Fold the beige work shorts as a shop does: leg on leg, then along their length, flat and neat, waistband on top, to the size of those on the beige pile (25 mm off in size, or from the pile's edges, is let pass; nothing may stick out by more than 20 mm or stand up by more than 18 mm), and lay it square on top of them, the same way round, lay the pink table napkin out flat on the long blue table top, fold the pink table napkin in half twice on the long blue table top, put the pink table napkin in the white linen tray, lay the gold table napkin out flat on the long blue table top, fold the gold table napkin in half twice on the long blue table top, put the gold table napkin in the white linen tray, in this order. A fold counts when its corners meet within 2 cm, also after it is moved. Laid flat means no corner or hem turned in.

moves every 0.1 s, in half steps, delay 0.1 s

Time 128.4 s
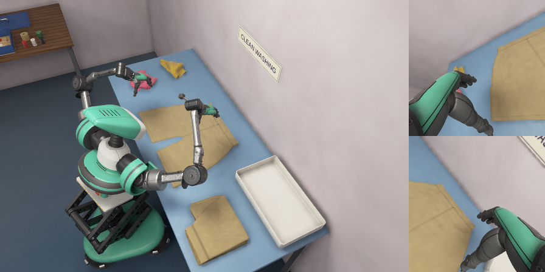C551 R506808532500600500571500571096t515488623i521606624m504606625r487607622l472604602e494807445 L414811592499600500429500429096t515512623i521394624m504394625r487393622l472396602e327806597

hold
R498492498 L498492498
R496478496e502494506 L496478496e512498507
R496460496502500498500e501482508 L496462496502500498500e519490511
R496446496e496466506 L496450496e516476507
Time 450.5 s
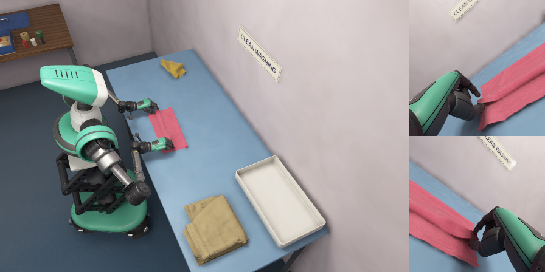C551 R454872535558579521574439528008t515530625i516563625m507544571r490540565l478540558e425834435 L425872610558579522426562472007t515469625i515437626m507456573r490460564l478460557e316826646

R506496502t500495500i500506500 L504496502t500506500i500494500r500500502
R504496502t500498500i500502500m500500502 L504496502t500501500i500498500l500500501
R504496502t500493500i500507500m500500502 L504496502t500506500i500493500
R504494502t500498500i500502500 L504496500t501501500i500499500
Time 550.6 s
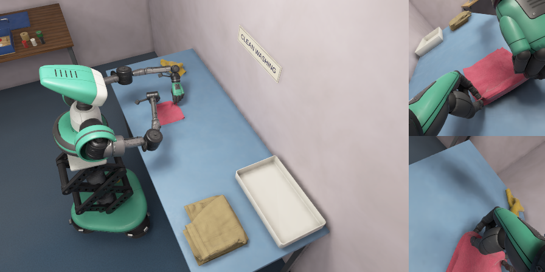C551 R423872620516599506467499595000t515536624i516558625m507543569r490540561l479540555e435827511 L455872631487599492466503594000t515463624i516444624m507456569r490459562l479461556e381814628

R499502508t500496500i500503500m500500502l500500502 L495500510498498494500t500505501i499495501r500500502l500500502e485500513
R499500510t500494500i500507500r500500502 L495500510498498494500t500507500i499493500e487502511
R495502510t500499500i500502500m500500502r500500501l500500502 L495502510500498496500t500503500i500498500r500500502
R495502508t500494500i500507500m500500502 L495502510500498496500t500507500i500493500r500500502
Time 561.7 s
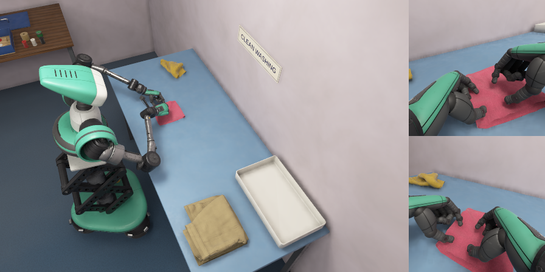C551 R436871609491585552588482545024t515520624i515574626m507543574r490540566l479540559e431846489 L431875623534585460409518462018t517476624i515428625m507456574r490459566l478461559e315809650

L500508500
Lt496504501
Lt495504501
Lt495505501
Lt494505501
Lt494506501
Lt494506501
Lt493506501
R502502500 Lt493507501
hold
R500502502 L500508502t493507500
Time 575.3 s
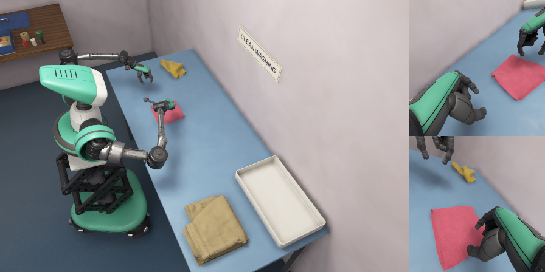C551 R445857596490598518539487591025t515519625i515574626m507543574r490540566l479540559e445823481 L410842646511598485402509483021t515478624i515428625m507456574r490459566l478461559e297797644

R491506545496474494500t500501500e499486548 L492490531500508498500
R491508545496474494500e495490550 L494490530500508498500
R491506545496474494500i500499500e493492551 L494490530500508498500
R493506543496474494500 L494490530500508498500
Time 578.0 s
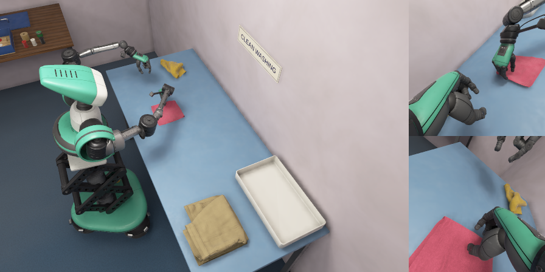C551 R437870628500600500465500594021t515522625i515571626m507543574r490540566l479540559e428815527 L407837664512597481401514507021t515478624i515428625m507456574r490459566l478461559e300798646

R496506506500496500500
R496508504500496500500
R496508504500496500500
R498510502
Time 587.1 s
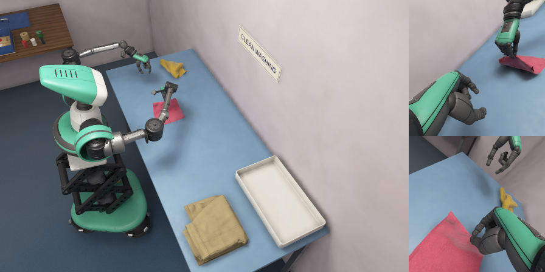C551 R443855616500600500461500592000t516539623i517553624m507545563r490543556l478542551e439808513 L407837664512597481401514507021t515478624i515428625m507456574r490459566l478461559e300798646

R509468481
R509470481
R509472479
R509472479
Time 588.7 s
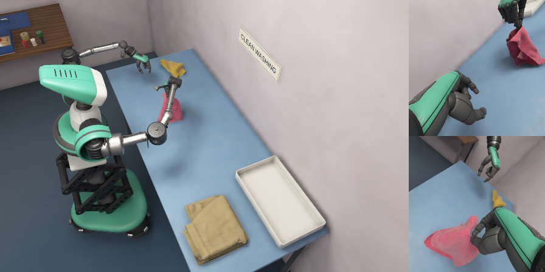C551 R451830599500600500461500592000t516539623i517553624m507545563r490543556l478542551e446798499 L407837664512597481401514507021t515478624i515428625m507456574r490459566l478461559e300797646

R502492496
hold
hold
hold
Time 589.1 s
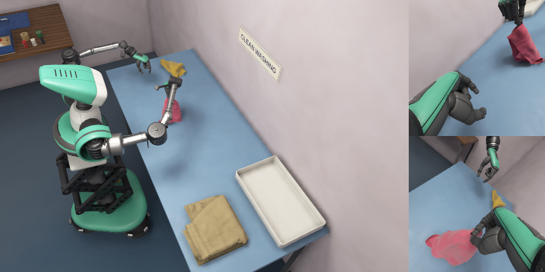C551 R451829599500600500461500592000t516539623i517553624m507545563r490543556l478542551e446798498 L407837664512597481401514507021t515478624i515428625m507456574r490459566l478461559e300797646

hold
hold
hold
hold
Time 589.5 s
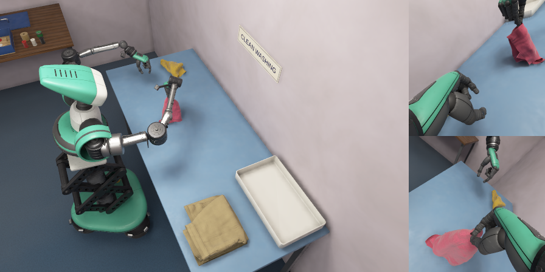C551 R451829599500600500461500592000t516539623i517553624m507545563r490543556l478542551e446798498 L407837664512597481401514507021t515478624i515428625m507456574r490459566l478461559e300797646

hold
hold
hold
hold
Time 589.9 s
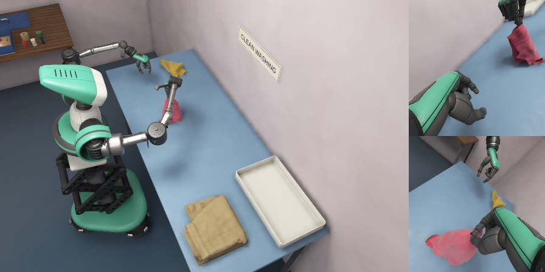C551 R451829599500600500461500592000t516539623i517553624m507545563r490543556l478542551e446798498 L407837664512597481401514507021t515478624i515428625m507456574r490459566l478461559e300797646

hold
R500498498 L500498498
R500494496 L502498494498498500500
R502488494502502500500 L503496488494496498500
R501480490502506500500 L505494478490494497500
R503474486504508500500 L508492469486494497500
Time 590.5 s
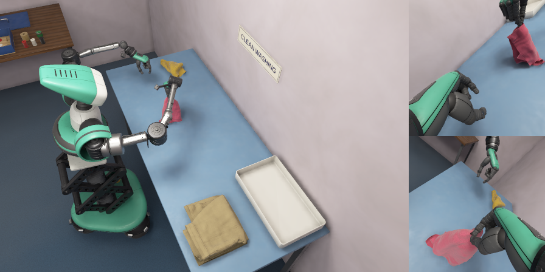C551 R451828598500600500462500592000t516539623i517553624m507545563r490543556l478542551e446797497 L407836663513597480401514505021t515478624i515428625m507456574r490459566l478461559e300797646

R505468484504508502500 L510492463482492497500
R505466482504508502500 L511490457480490497500
R505464482504508502500 L511490457480488497500
R505462482504510502500 L511490457480488495500
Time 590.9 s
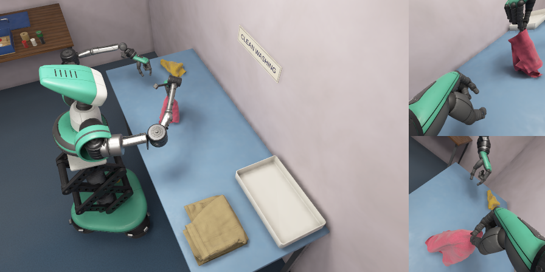C551 R452822595499600503467497594000t516539623i517553624m507545563r490543556l478542551e447796493 L409834655516594469401516497021t515478624i515428625m507456574r490459566l478461559e298797645

R505462482504510502500 L511490457480488495500
R505464482504508500500e503480478 L511490457480490495500
R505464482502508500500 L511490457480490495500
R507464482502510502500 L511492457480488495500
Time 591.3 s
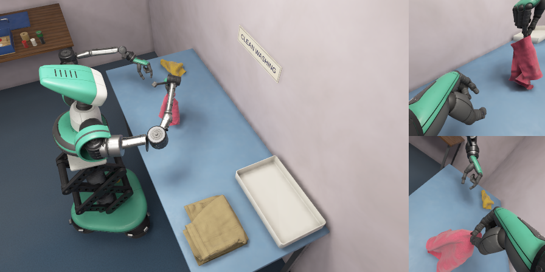C551 R453814591499600506473494596000t516539623i517553624m507545563r490543556l478542551e448793488 L412832646522588457403518486021t515478624i515428625m507456574r490459566l478461559e296796644

R505464482504510502500 L511492457480488497500
R505462482504510502500 L511492455480490497500
R505462482504508502500 L511490455480490495500
R505464482504508500500 L509490457480490495500
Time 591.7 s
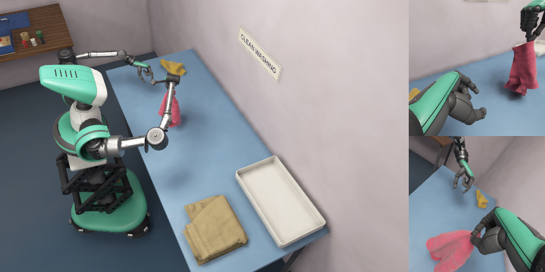C551 R454807588499600509481491598000t516539623i517553624m507545563r490543556l478542551e448790483 L415830636528580447405517476021t515478624i515428625m507456574r490459566l478461559e295796643

R505464482504510500500 L509492457478490495500
R505462482504510502500 L511492457478490495500
R505466484504508502500 L509492459482490497500
R505472486502506500500 L508492465486490497500
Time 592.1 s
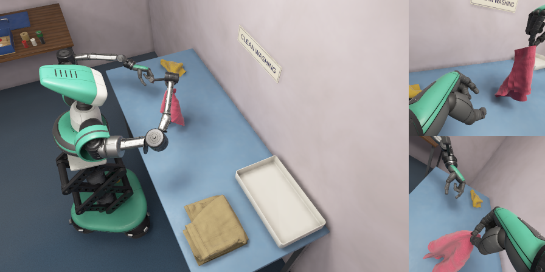C551 R455799584499599512487488598000t516539623i517553624m507545563r490543556l478542551e448787480 L417828627535570437407516466021t515478624i515428625m507456574r490459566l478461559e294795643

R503480490502506500500 L506494474488492497500
R501484492e497486488 L505496482490496499500
Re497490490
hold
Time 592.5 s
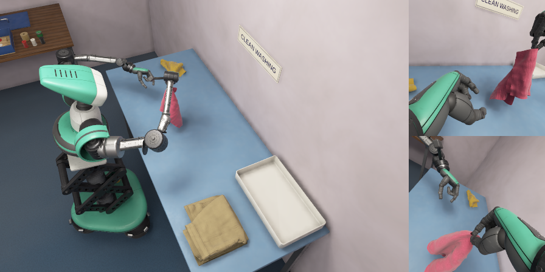C551 R456795582499599514491486599000t516539623i517553624m507545563r490543556l478542551e447785477 L419827621539564434410514460021t515478624i515428625m507456574r490459566l478461559e293795642

hold
hold
hold
hold
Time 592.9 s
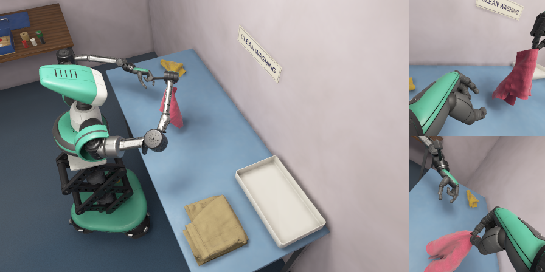C551 R456794581499599514491486599000t516539623i517553624m507545563r490543556l478542551e447785477 L419827620539563433410513459021t515478624i515428625m507456574r490459566l478461559e293795642

hold
hold
hold
L500500498
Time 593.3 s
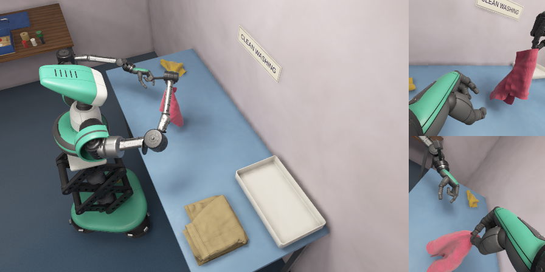C551 R456794581499599514491486599000t516539623i517553624m507545563r490543556l478542551e447785477 L419827620539563433410513460021t515478624i515428625m507456574r490459566l478461559e293795642

hold
hold
hold
hold
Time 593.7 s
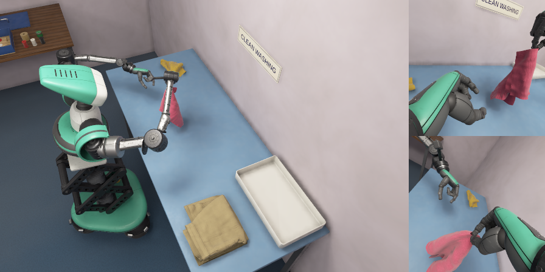C551 R456794582499599514491486599000t516539623i517553624m507545563r490543556l478542551e447785477 L419827620539563433410513460021t515478624i515428625m507456574r490459566l478461559e294795642

hold
hold
hold
hold
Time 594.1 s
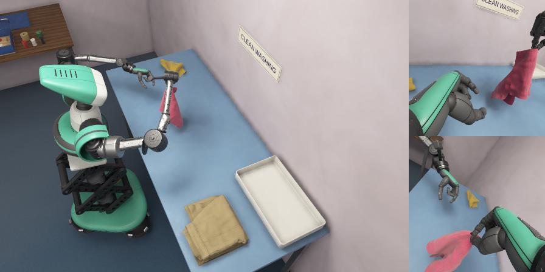C551 R456794582499599514491486599000t516539623i517553624m507545563r490543556l478542551e447785477 L419827620539563433410513460021t515478624i515428625m507456574r490459566l478461559e294795642

hold
hold
hold
hold
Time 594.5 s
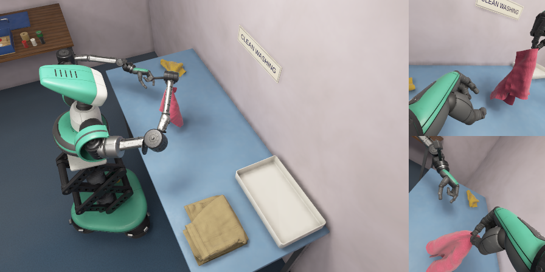C551 R456794582499599514491486599000t516539623i517553624m507545563r490543556l478542551e447785477 L419827620539563433410513460021t515478624i515428625m507456574r490459566l478461559e294795642

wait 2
L506504498
L512508495500498500500
L517516491
L523522488502498500500
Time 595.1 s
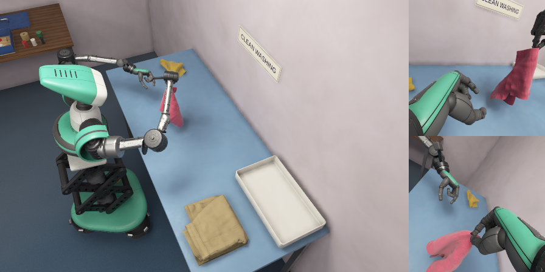C551 R456794582499599514491486599000t516539623i517553624m507545563r490543556l478542551e447785477 L420828620539563433410513459021t515478624i515428625m507456574r490459566l478461559e295795643

L531528486502496500500
L535528484
L535530482502496498500
L535532484502494498500
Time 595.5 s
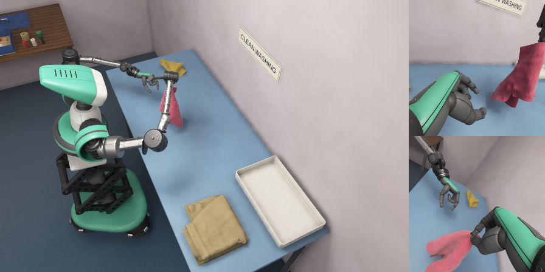C551 R456794582499599514491486599000t516539623i517553624m507545563r490543556l478542551e447785477 L426833617541563434410513458021t515478624i515428625m507456574r490459566l478461559e301798646

L535532484t500501500
L535530482502496500500
L535530482502496500500
L535532484502496500500
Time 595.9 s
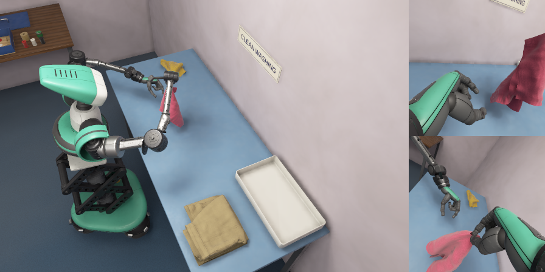C551 R456794582499599514491486599000t516539623i517553624m507545563r490543556l478542551e447785477 L433839614543563436412515455021t515478624i515428625m507456574r490459566l478461559e309803649

L535532486502496500500
L533530484502494500500
L535532484502494498500
L535530484502496498500e540528501
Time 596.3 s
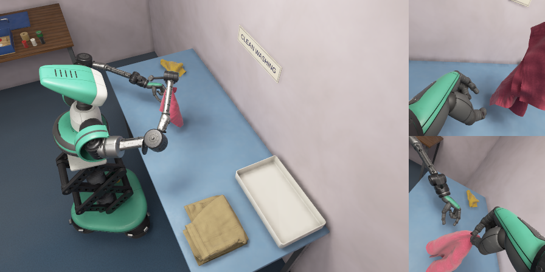C551 R456794582499599514491486599000t516539623i517553624m507545563r490543556l478542551e447785477 L441847610545564438413515453021t515479624i515428625m507456574r490459566l478461559e317809650

L531528486502496500500
L527522486
L521518491
L514512493502498498500
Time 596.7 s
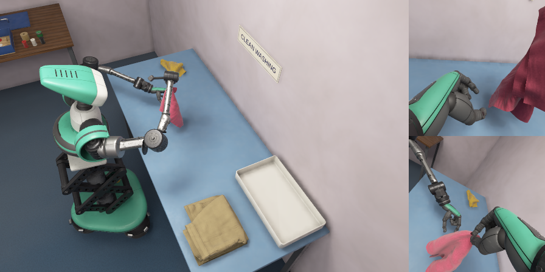C551 R456794582499599514491486599000t516539623i517553624m507545563r490543556l478542551e447785477 L448853606547565440414516451021t515479624i515428625m507456574r490459566l478461559e325815650

L506506496
L502500498500498500500
hold
hold
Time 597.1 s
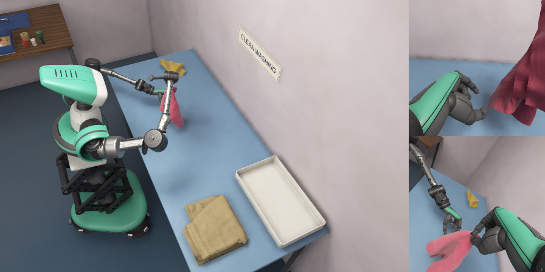C551 R456794582499599514491486599000t516539623i517553624m507545563r490543556l478542551e447785477 L450854605548565441415517450021t515479624i515428625m507456574r490459566l478461559e327817650

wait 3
L502504498
L506508494
L509512487
L513516483
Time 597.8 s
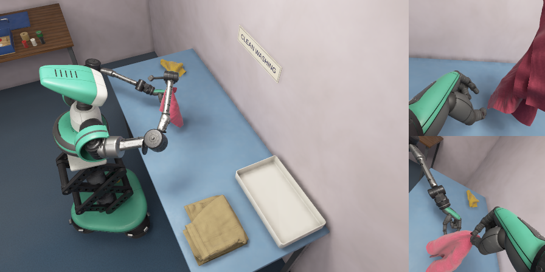C551 R456794582499599514491486599000t516539623i517553624m507545563r490543556l478542551e447785477 L451855605548565441415516450021t515479624i515428625m507456574r490459566l478461559e328818650

L515520481
L517524479
L519524479500500500500
L519524477
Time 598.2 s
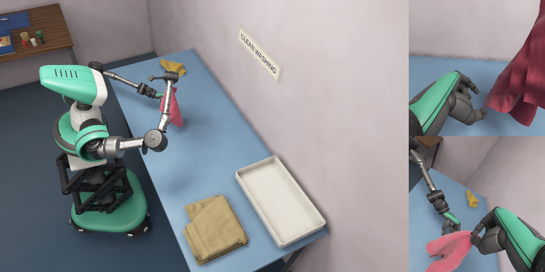C551 R456794582499599514491486599000t516539623i517553624m507545563r490543556l478542551e447785477 L454859601548565441415516450021t515479624i515428625m507456574r490459566l478461559e331822648

L517522479
L515518481
L511514487
L507510492
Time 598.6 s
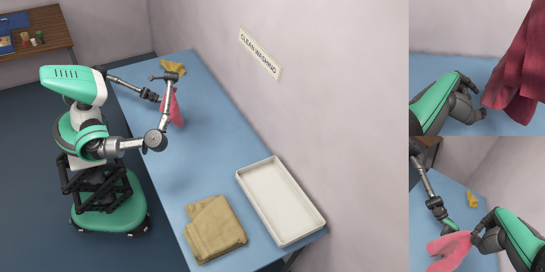C551 R456794582499599514491486599000t516539623i517553624m507545563r490543556l478542551e447785477 L458864597547565440415516450021t515479624i515428625m507456574r490459566l478461559e336828646

hold
hold
hold
L500496498t501498500i500501500
L502496496t500495499i500504499
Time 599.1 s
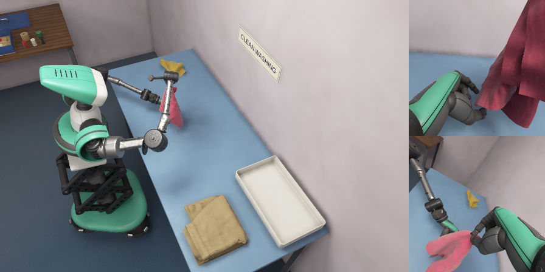C551 R456794582499599514491486599000t516539623i517553624m507545563r490543556l478542551e447785477 L459866596547565440415516450021t515479624i515428625m507456574r490459566l478461559e337829645

L502494494500502500500t501486497i501513497m500500498r500500498l501500498
L502494496t500499500i500501500m499500500r500501500l501500500
Lt501492499i501507499m499500499r500500499l500500499
Lt499504502i499496502m500500502r500500501l500500501
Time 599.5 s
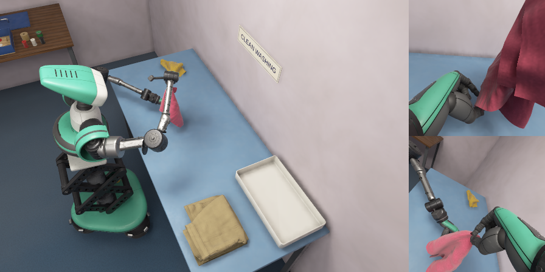C551 R456794582499599514491486599000t516539623i517553624m507545563r490543556l478542551e447785477 L459865595547565440415516451008t515470623i516437624m507457573r490460565l479461558e338829645

Lt500499500i500501500m500500501
Lt501491498i501509498m500500498r500500498l501500499
Lt501487497i502513497r500500497l501500497
Lt499501501i499498501m500500501r500500501l500500501
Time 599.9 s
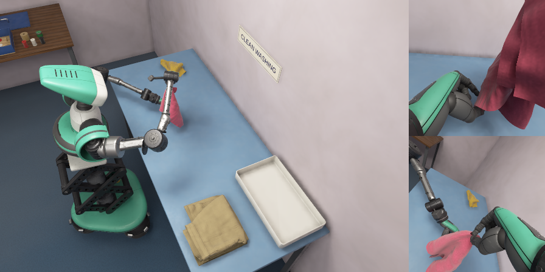C551 R456794582499599514491486599000t516539623i517553624m507545563r490543556l478542551e447785477 L459865595547565440415516451010t515471624i516435625m506457574r490460566l479461559e338829645

Lt499502501i499497501m500500502r500500502l500500502
Lt500494499i500505499m500500499r500499500l500499500
Lt500501501i500499501m500500501r500500501l500500501
Lt500499500i500499500m500500501
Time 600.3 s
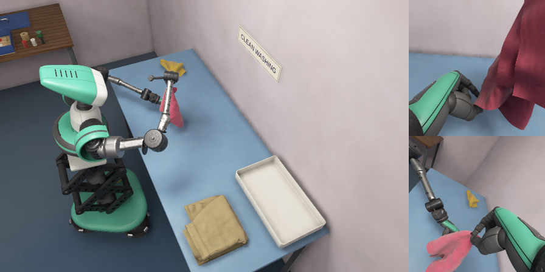C551 R456794582499599514491486599000t516539623i517553624m507545563r490543556l478542551e447785477 L459865595547565440415516451003t515466624i516440624m506457574r490460566l479461559e338829645

Lt501495499i501504499m500500499r500500499l500500499
Lt501485495i502514495m500500497r500500497l501500497
Lt502482493i503517493
Lt503477489i504522489m500500497r500500497l501499498
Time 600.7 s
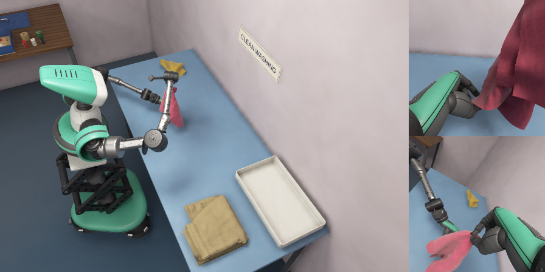C551 R456794582499599514491486599000t516539623i517553624m507545563r490543556l478542551e447785477 L459865595547565440415516451000t516459622i517446623m506457572r490460564l478461558e338829645

Lt503476488i504523488m500500497r500500497l501499498
Lt503474487i504525487m500500497l500500498
Lm500500497r500500497l500500498
Lt503474486i504525486m500500497l500500498
Lt503473486i505526485m500500497r500499497l500499498
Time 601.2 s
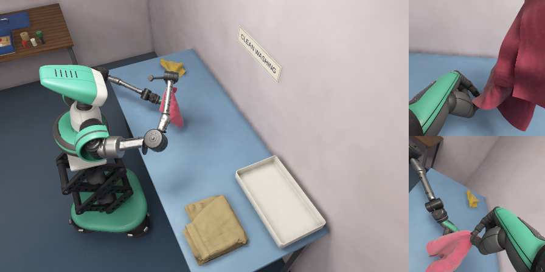C551 R456794582499599514491486599000t516539623i517553624m507545563r490543556l478542551e447785477 L459865595547565440415516451000t516457622i517447623m506456568r490460560l479460554e338829645

Lm500500497l500499498
Lr500499498
Lm500499498l500499499
Lr500499499l500499499
Lm500499499
Lr499499499
Lr499499499
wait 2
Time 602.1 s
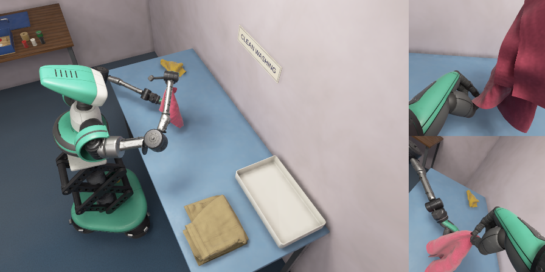C551 R456794582499599514491486599000t516539623i517553624m507545563r490543556l478542551e447785477 L459865595547565440415516451000t516457622i517447623m506455563r490458556l478458551e338829645

L498494504r500499500
L495488510502500500500
L493482518502502502500
L489478523502502502500
L488472529504502502500
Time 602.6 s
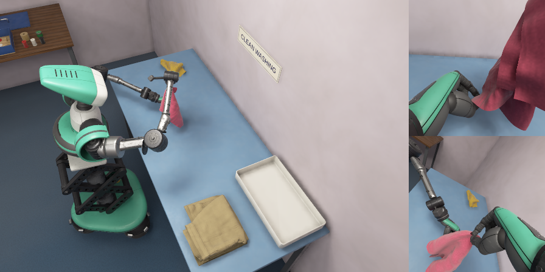C551 R456794582499599514491486599000t516539623i517553624m507545563r490543556l478542551e447785477 L458863597546566440414516451000t516457622i517447623m506455563r490457556l478458551e337827646

L486470533504504502500e485454515
L486468537504504502500
L486466537504504502500
L486468535504504502500
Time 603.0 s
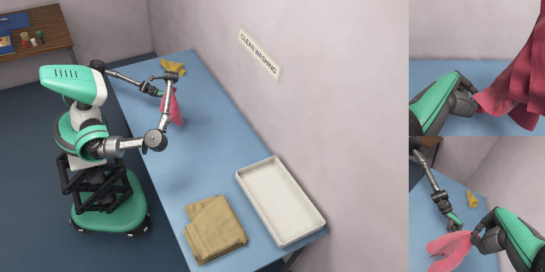C551 R456794582499599514491486599000t516539623i517553624m507545563r490543556l478542551e447785477 L456857604545568441413517453000t515457622i517447623m506455563r490457556l478458551e333818649

L488466533504504502500
L488468533504504502500
L486468535506504502500
L486472533504504502500
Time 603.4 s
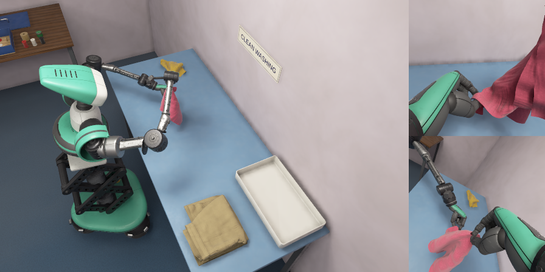C551 R456794582499599514491486599000t516539623i517553624m507545563r490543556l478542551e447785477 L453851610542570442412517456000t515457622i517447623m506455563r490457556l478458551e330811651

L490474527504504502500
L493480520
L495486514
L496494506
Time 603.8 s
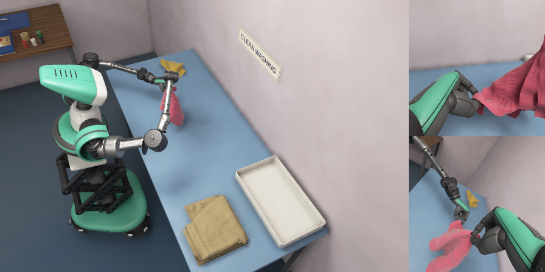C551 R456794582499599514491486599000t516539623i517553624m507545563r490543556l478542551e447785477 L451845617540572444411518459000t515457622i517447623m506455563r490457556l478458551e326807651

hold
hold
hold
hold
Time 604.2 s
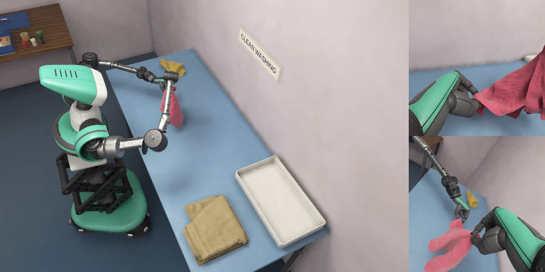C551 R456794582499599514491486599000t516539623i517553624m507545563r490543556l478542551e447785477 L450844618540572443410518459000t515457622i517447623m506455563r490457556l478458551e326807651

hold
hold
hold
hold
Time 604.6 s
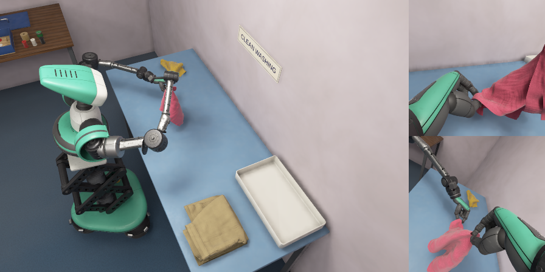C551 R456794582499599514491486599000t516539623i517553624m507545563r490543556l478542551e447785477 L450844618540572443410518459000t515457622i517447623m506455563r490457556l478458551e326807651

hold
hold
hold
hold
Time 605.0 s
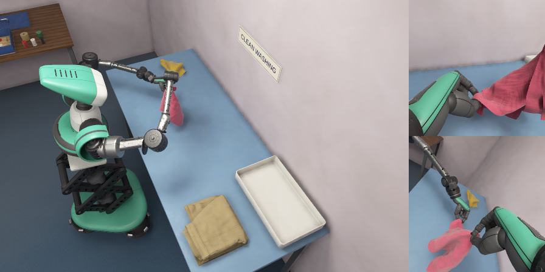C551 R456794582499599514491486599000t516539623i517553624m507545563r490543556l478542551e447785477 L450844618540572443410518459000t515457622i517447623m506455563r490457556l478458551e326807651

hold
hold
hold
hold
